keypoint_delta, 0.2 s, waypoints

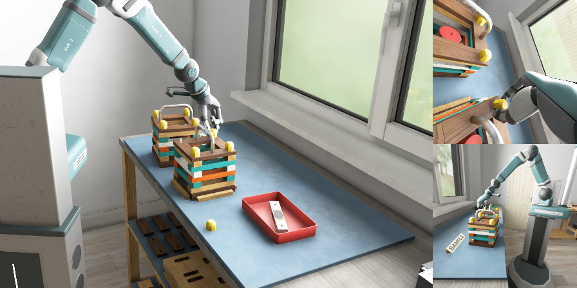R 4 537 1409, 16 96 -24, 56 11 82, 13, tips 15 26 125, 15 65 126, 6 43 74. Base. Camera 714, 1 38 92, 100 -3 0

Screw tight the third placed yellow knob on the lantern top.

R528495484451511547446508516t502523492i504478492m500500497 B500500500
